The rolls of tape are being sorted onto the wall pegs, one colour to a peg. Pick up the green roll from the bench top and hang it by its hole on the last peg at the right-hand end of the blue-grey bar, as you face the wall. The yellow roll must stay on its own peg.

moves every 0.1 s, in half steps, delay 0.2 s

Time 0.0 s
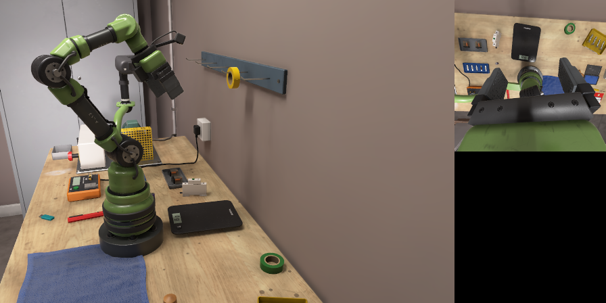C519 R464537475547586518554488416094

hold
R502502499
R508508498500502500500
R519520497500504500500
R533536494500504500500
R548552489503506501500
R562564482503508501500
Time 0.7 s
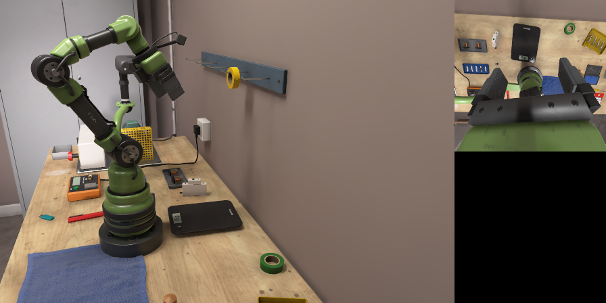C519 R465539475547586518553488416094

R574574474505510502497
R582582463509508500500
R589590455511508499500
R592594447513510498500
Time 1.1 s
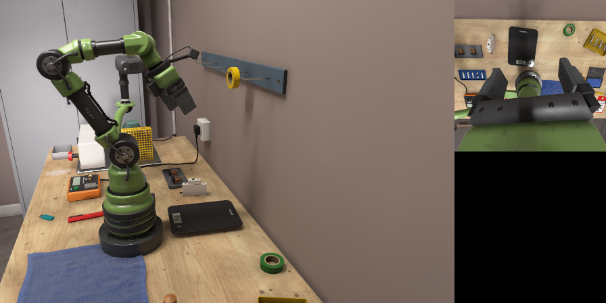C519 R474548473547587517550490414091

R592596442513510498500
R588598439510510497500
R587598438510510497497
R585600439508512498500
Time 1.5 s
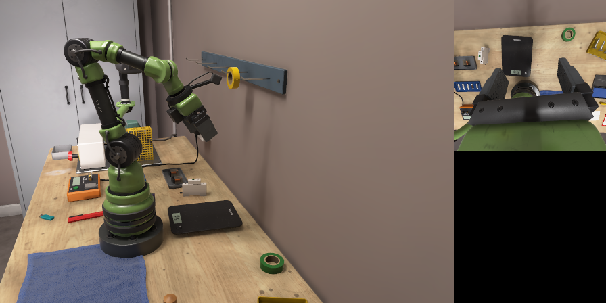C519 R489563465548585521546496411091

R585602441508514498500
R583606442506514499500
R584608444504514498500
R582610445503514496500
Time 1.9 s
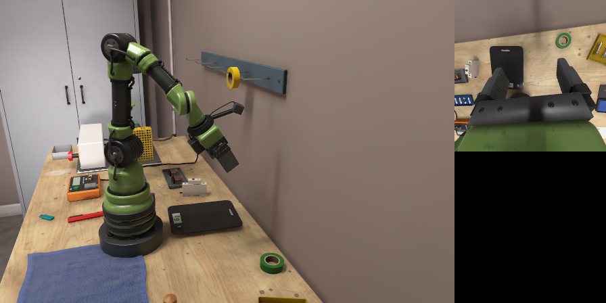C519 R503579455550584523541501409088

R582612449502516495497
R578612451502516495500
R576614455501516493500
R571610459500516491500
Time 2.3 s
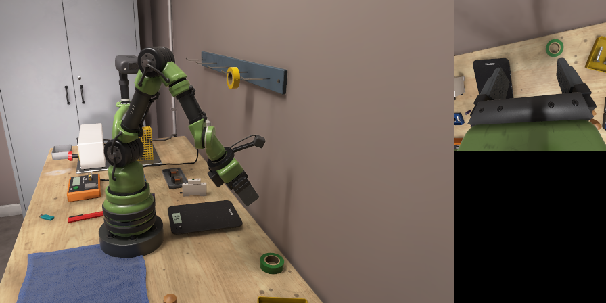C519 R516597446552583521533503406085

R564602463497516490500
R553586471497514490500
R543570478497512490497
R531550486498508492500
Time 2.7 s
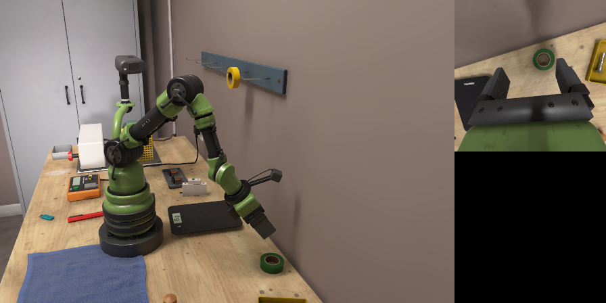C519 R528615439557581516524503403085

R521532492497506495500
R512516496
hold
hold
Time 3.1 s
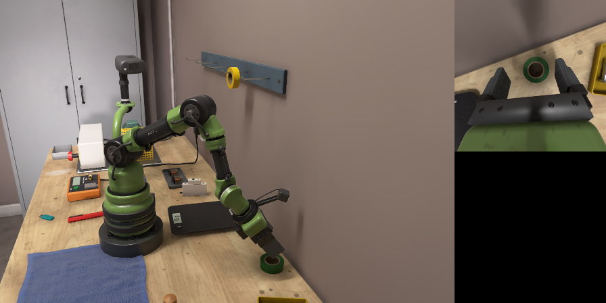C519 R533624436561578512519500402082

hold
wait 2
R502508499
R504516498
R507530496
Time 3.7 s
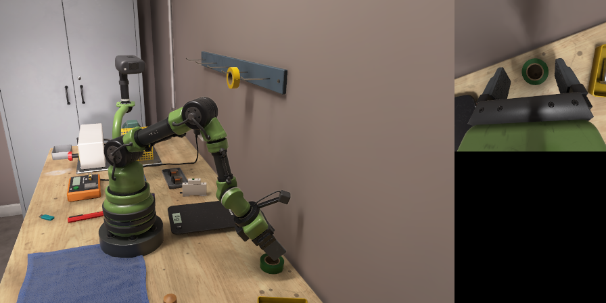C519 R534625436561578511518500402082

R506540495
R506544495
R504542495
R504536498
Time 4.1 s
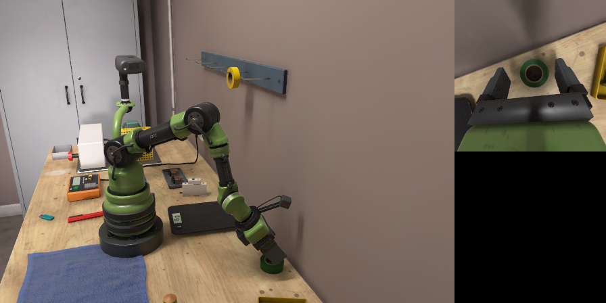C519 R535629435561578511518500402082

R502530499
R502522499
R500514500
hold
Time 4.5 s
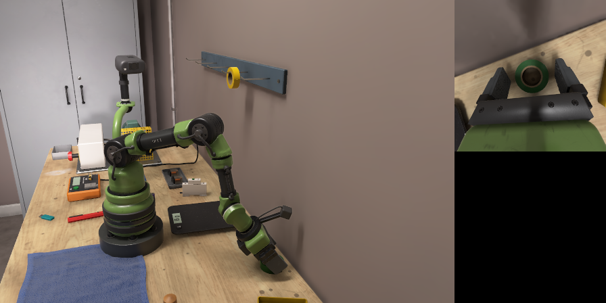C519 R535635435561578511518500402082

hold
hold
R500500500500500500495
hold
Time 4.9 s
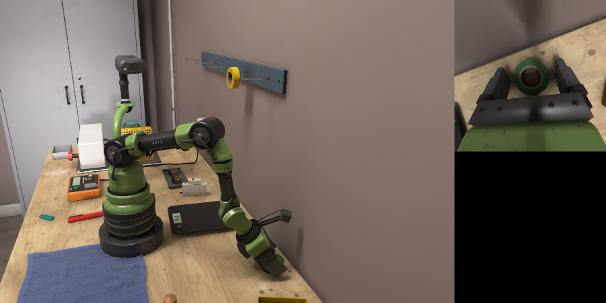C519 R535637435561578511518500402082

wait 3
R500500500500500500495
hold
R500500500500500500495
hold
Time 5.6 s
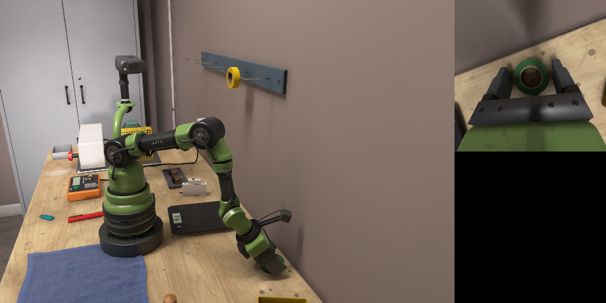C519 R535637435561578511518500402072

R500500500500500500495
hold
R500500500500500500495
hold
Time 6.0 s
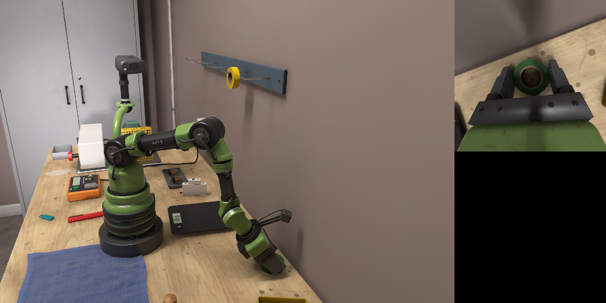C519 R535637435561578511518500402062

hold
hold
R500500500500500500495
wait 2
R498492501501498497500
R496482502501496493500
R494462505500492487500
R491444509501488479500
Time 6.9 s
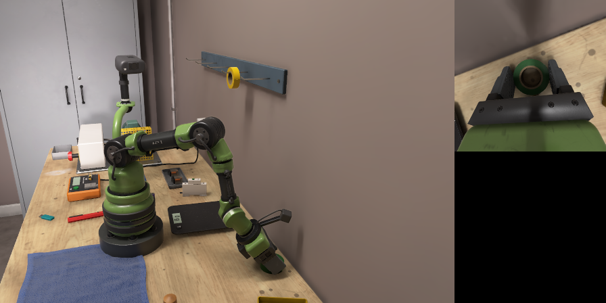C519 R535637435561578511518500402060

R487420514500484473500
R482404518501482466500
R479390520500480460500
R476384523501478457500
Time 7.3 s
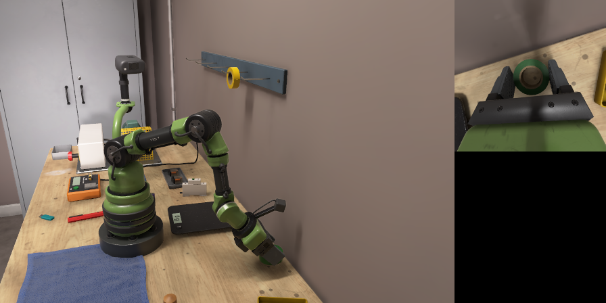C519 R534629436568572515524498403060

R474382524500478455500
R472380528500478455500
R469380527499480453500
R468382530499480453500
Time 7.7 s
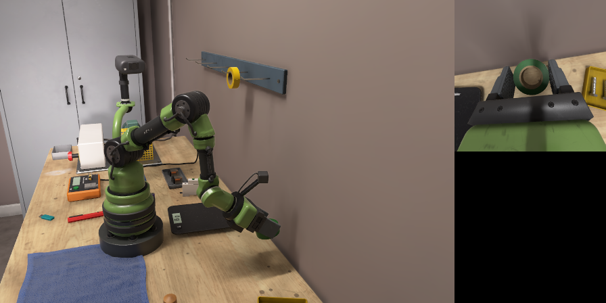C519 R531613439579557523533492406060

R468382530497480454500
R466382531497480454500
R464384530497480454500
R462384531498480452500
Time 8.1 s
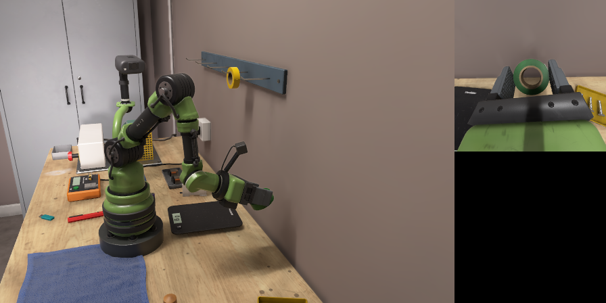C519 R525592444588534533540481411060

R463386532498480452500
R461384533498480452500
R461386533499482453500
R459386534499482453500
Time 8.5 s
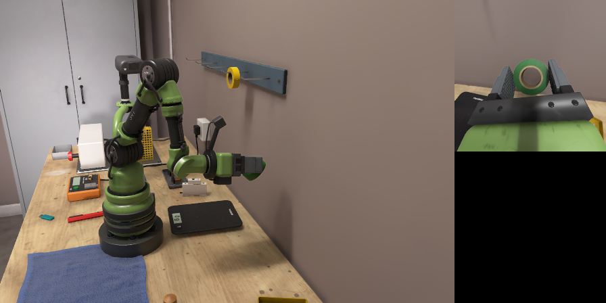C519 R519573449590511542543468416060

R457386535498482452500
R457386535498482452500
R456388538500484451500
R458390541501484453500
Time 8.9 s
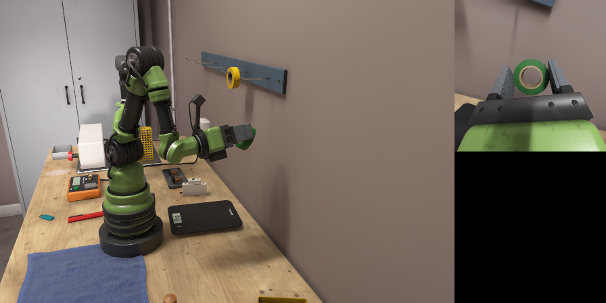C519 R512555455586489551541456420060

R461394542501486454500
R467402541501486457500
R476416537501488462500
R482432531502490468500
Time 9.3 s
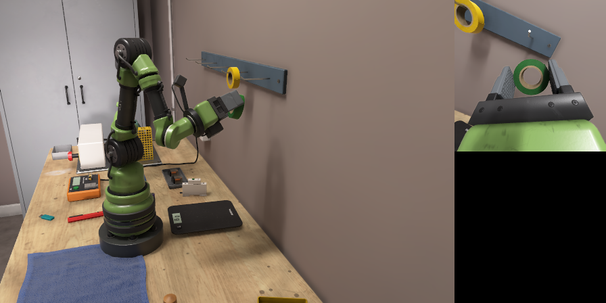C519 R506537461575468557535445424060

R489450522502494477500
R492466515502496486500
hold
hold
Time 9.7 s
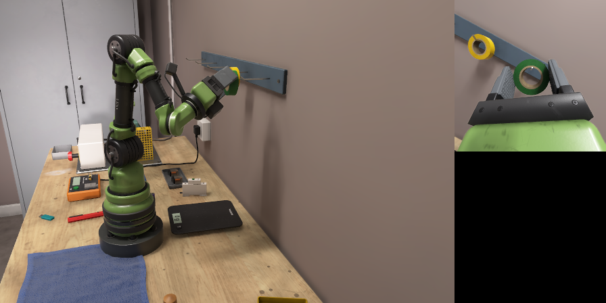C519 R502525466565455561528440425060

hold
hold
R506500504
R514502506
R527504513
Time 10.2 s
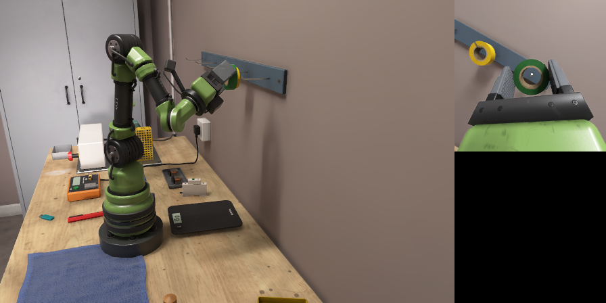C519 R502523467563452562527439425060

R538504517
R548502520
R553502520
R553508520
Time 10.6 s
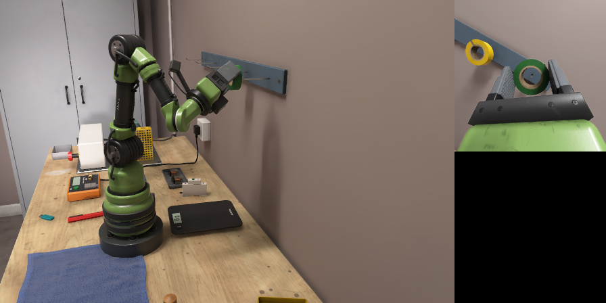C519 R505523469563452562527439425060

R549514518
R538520512
R524524508
R513522504
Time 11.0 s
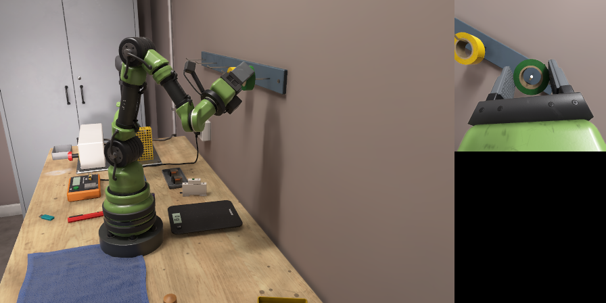C519 R514524472562452562527439425060

R506518504
hold
hold
hold
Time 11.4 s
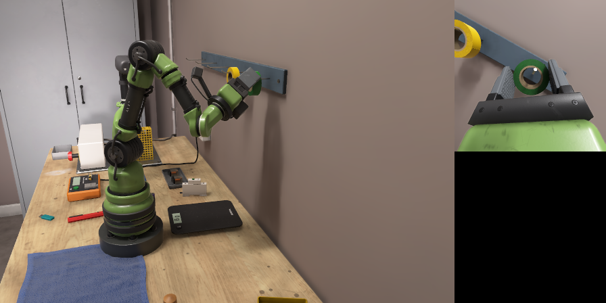C519 R517527473563452562527439425060

hold
R499500498500500500524
hold
hold
R500500500
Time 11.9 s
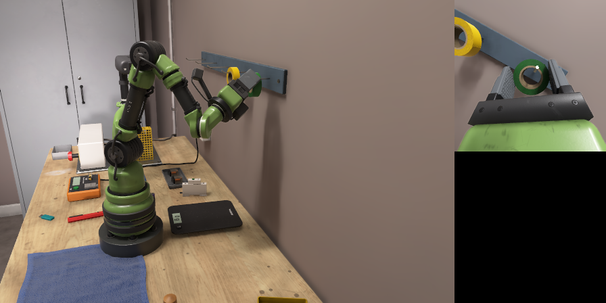C519 R517528473563452562527439425060

R496500500
R487500497
R472498489
R453494483
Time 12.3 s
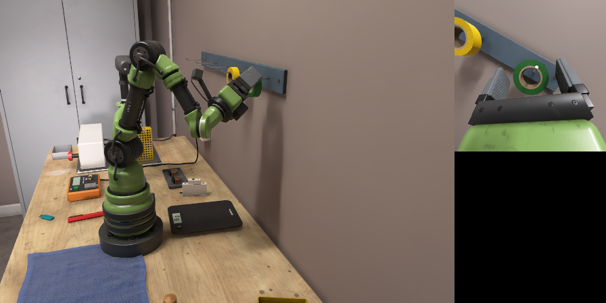C519 R517528473563452562527439425084

R439488477
R431482475
R431478475
R436474476
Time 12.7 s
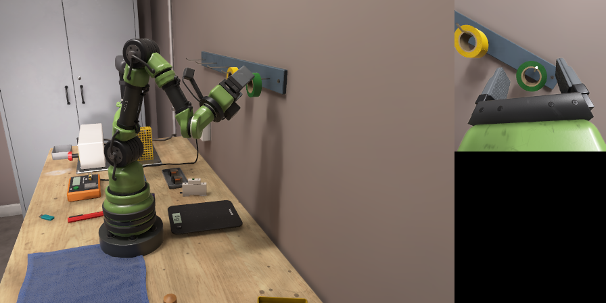C519 R512527472563452562527439425084

R448474482
R461480486
R476486492
hold
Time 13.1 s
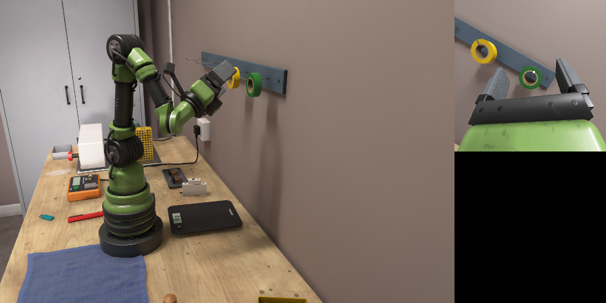C519 R500523467563453562527439425084

hold
hold
hold
hold
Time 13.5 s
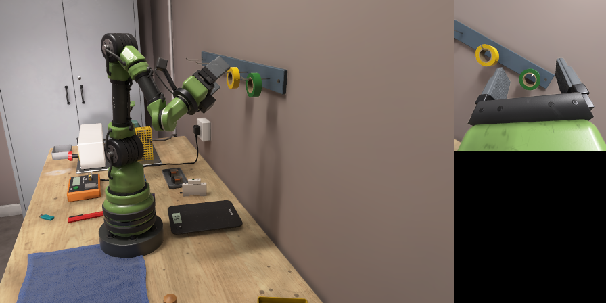C519 R497522466563453562527439425084

hold
hold
hold
hold
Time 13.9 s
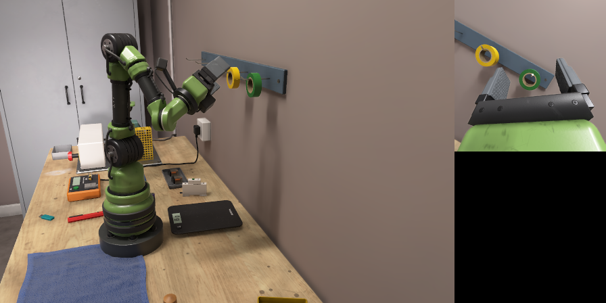C519 R497522466563452562527439425084

hold
hold
hold
hold
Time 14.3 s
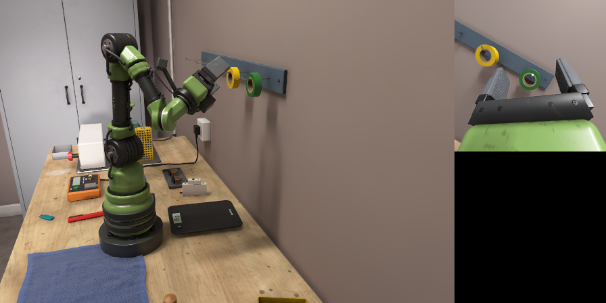C519 R497522466563452562527439425084

done
